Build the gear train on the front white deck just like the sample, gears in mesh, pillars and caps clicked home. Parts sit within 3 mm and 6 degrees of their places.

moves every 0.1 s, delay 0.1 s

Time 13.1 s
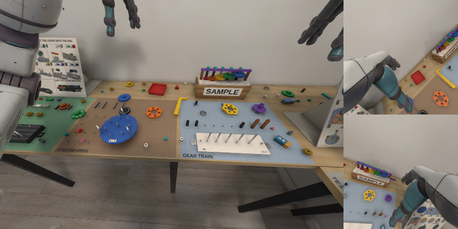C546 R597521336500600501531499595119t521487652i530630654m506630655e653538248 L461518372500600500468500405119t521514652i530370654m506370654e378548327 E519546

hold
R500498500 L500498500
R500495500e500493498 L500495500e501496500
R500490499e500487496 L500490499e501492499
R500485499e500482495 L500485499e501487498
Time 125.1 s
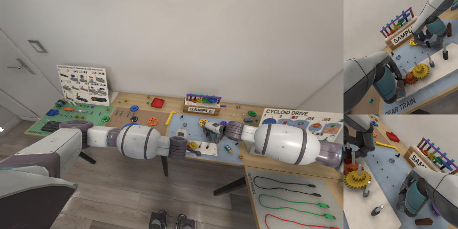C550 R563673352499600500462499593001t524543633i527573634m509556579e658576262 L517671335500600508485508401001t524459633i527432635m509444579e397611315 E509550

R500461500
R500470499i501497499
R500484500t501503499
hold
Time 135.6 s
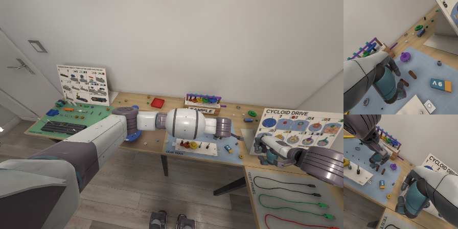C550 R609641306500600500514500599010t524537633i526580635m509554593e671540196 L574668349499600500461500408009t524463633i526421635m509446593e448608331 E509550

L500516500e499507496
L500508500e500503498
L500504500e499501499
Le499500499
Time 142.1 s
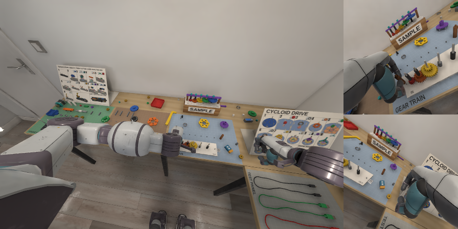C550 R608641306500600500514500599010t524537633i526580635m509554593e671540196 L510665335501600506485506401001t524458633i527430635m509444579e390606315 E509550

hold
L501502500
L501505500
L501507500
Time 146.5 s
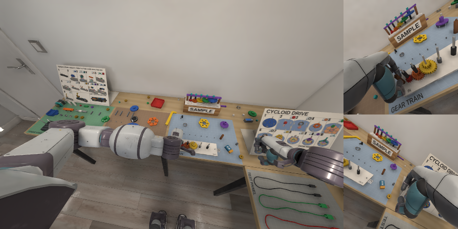C550 R609641306500600500514500599010t524537633i526580635m509554593e671539196 L511671335501600507486507401000t523457632i527429635m509444579e391608313 E509550

L502502500
L501502501e501497502
L501502500
L500502499
hold
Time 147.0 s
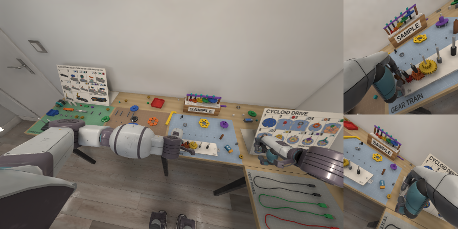C550 R609641306500600500514500599010t524537633i526580635m509554593e671540197 L511671335501600507486507401000t523457632i527429635m509444579e390607314 E509550

hold
hold
L501503499
L501504499
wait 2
L501502499
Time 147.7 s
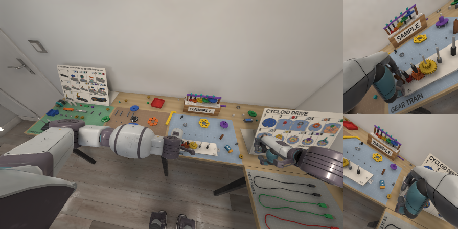C550 R609641306500600500514500599010t524537633i526580635m509554593e671540197 L511671335502600507486507401000t524457632i527429635m509444579e391607314 E509550

L501501499
L501499499
L501498499
L501498499
hold
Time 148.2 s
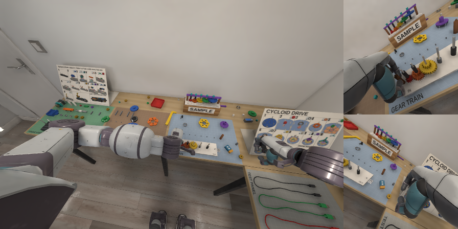C550 R608641306500600500514500599010t524537633i526580635m509554593e671540196 L510671335501600506486507401000t524457633i527429635m509444579e390607313 E509550

hold
E492499
E469495
E435490
E401484
Lt503490496i502511494 E378481
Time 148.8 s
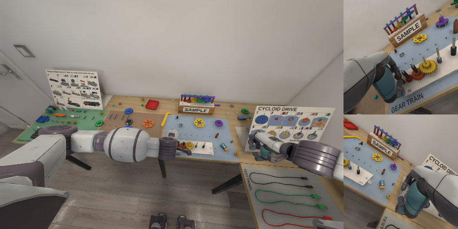C548 R597641320500600500500500600010t524537633i526580635m509554593e674540221 L496671335500600507500507400000t524457633i527429635m509444579e380608296 E500549

E372480
E385482
E415487
hold
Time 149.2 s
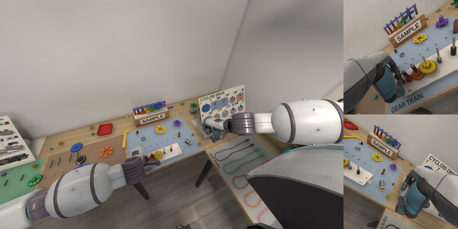C544 R542643354500600500452500587010t524537633i526580635m509554593e658542305 L446673318497600506548507413000t524457633i527429635m509444579e364609229 E471544

hold
hold
hold
hold
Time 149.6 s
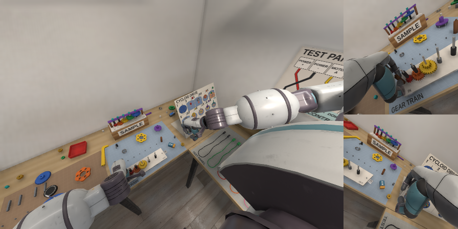C543 R527643358500600500442500581010t524537633i526580635m509554593e648542323 L436673311496600505558507419000t524457633i527429635m509444579e365610212 E465543

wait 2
R499499500 L501500500t502495498i501506497
R495498501 Lt500499500i500501500
R487495502 Lt500501500i500499500
R478492503 L501501500
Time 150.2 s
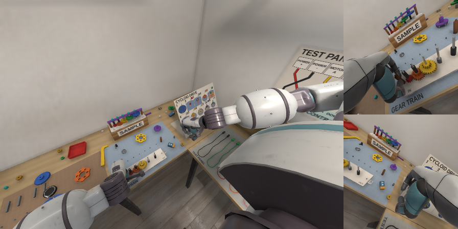C543 R524642359500600500442500581010t524537633i526580635m509554593e647543325 L436673311496600506558507419002t523458633i527428636m509444579e365610212 E465543

R467488505 Lt500501499i500500499
R458484507 Lt500501500i500500499
R452482507 L500498500t500505500i499496499
R450481507501500500500 L500494500t501506500i499492499m500501506
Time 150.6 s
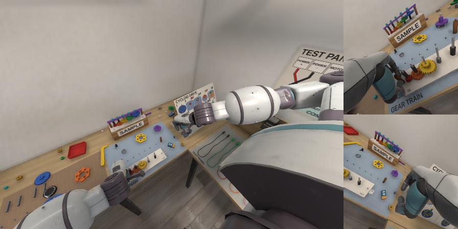C543 R509636361500600499442501581010t524537633i526580635m509554593e637551336 L436673311496600505558507419004t523460633i527426635m509444579e365610212 E465543

R449480507 L500485500t501504500i499492500m500500507
R450480508 L499476500i500497501m500500507e494490504
R451481507e455515535 L495466500500501500500t500499501m500500507e490483504
R454483506 L488460501500502500500m500501506e486478500
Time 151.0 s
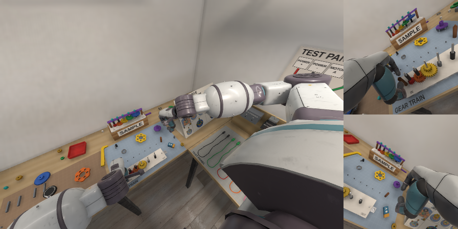C543 R489628363500600500442500581010t524537633i526580635m509554593e620560350 L436664311496600506558507419011t524464633i526419635m509445588e363606213 E465543

R462485506 L478461501499503500500i500501500m500501505e482472491
R471489504 L468465501499504499500e479466482
R483493502 L459470502498506499500
R492497500 L452475501498507499500
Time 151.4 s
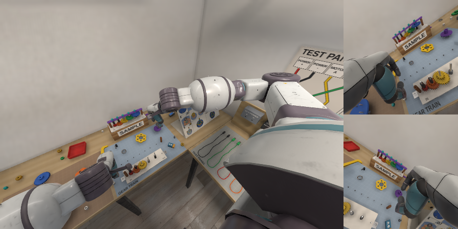C543 R476623365500600500442500581010t524537633i526580635m509554593e607562358 L424649311497600505553506415009t524463634i526420635m509446593e355593206 E465543

R497498501 L448477502498508499500
L447478502499508498500e484461460
L447478502499507498500e487462463
L446478502499507499500
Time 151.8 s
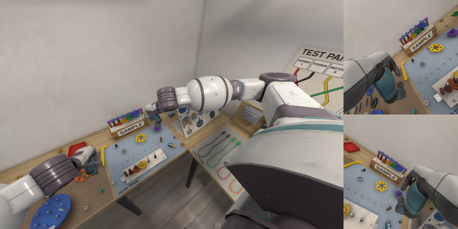C543 R475623365500600500442500581010t524537633i526580635m509554593e607562358 L403640312499600503543503410009t524463634i526420635m509446593e348578191 E465543

L448479501498507499500
L452481501498507499500
L460483501499506499500
L469487501500504499500
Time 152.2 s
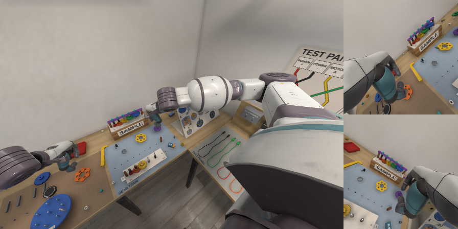C543 R475623365500600500442500581010t524537633i526580635m509554593e607562358 L384632312500600500534500406009t524463634i526420635m509446593e346568181 E465543

L481493501500502499500
L491496501500501500500
L497499501
L499500500
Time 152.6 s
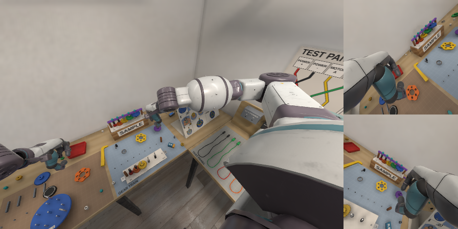C543 R475623365500600500442500581010t524537633i526580635m509554593e607562358 L379630312500600500532500405009t524463634i526420635m509446593e346566179 E465543

hold
hold
B500499497
B502497487
B504493473
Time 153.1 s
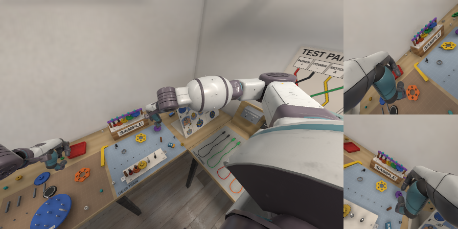C543 R475623365500600500442500581010t524537633i526580635m509554593e608562358 L379630312500600500532500405009t524463634i526420635m509446593e346566180 E465543

B506489459
B507485447
B509482436
B509480428
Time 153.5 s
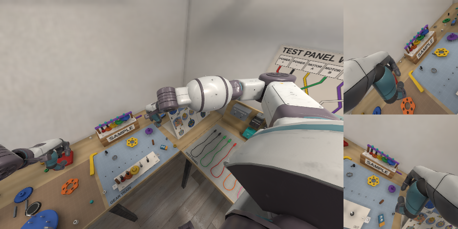C543 R475623365500600500442500581010t524537633i526580635m509554593e611562357 L379630312501600500532500405009t524463634i526420635m509446593e346566184 E465543

B510478423
B510478421
B510478421
B509479425
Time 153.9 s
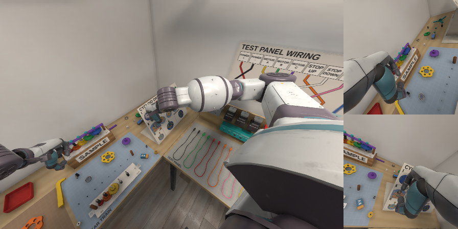C543 R475623365500600500442500581010t524537633i526580635m509554593e611562357 L378630312500600500532500405009t524463634i526420635m509446593e346566184 E465543

B509481432
B508484441
B507487452
B505490464
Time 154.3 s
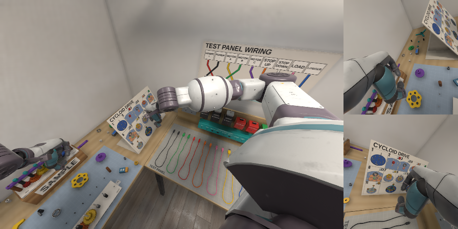C543 R475623365499600500442500581010t524537633i526580635m509554593e609562357 L378630312500600500532500405009t524463634i526420635m509446593e345566182 E465543

B503494479
hold
R499499498
hold
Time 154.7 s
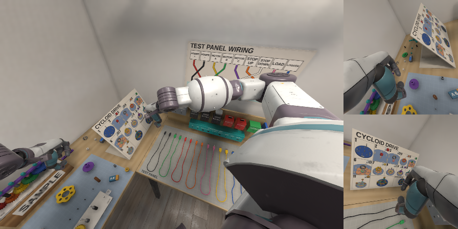C543 R475623365499600500441500581010t524537633i526580635m509554593e606562358 L378630312500600500532500405009t524463634i526420635m509446593e346566178 E465543

hold
hold
hold
E505501
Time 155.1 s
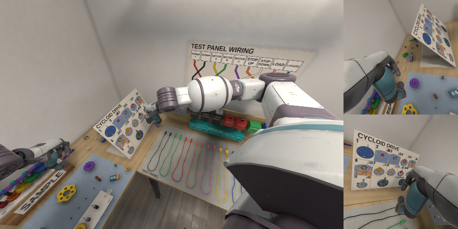C543 R475623365500600500442500581010t524537633i526580635m509554593e607562358 L378630312500600500532500405009t524463634i526420635m509446593e346566179 E465543

E525504
E558509
E593514
E619518
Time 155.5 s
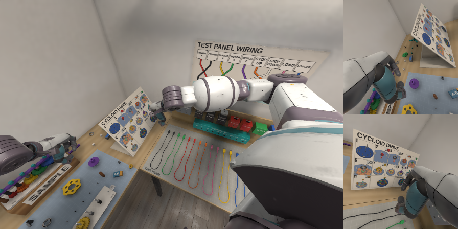C544 R492622368500600500452500588010t524537633i526580635m509554593e622562345 L390630327500600500520500402009t524463634i526420635m509446593e341566199 E472544

E628520
E619519
E592514
E556509
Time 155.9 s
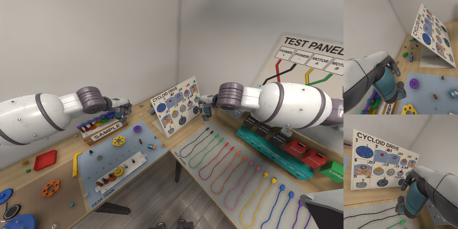C548 R560621356500600500500500600010t524537633i526580635m509554593e662561273 L450628370500600500470500404009t524463634i526420635m509446593e346564281 E501549

hold
hold
hold
hold
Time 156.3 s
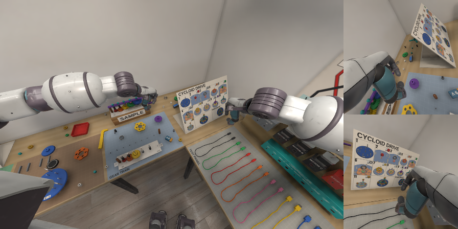C550 R576620347500600500514500599010t524537633i526580635m509554593e666560251 L470628376500600500457500409009t524463634i526420635m509446593e354564302 E509550

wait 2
L501501502t500503500i499497500
L503502505t500506500i499494500
L508504512500501500500t500506500
L514506520500502500500
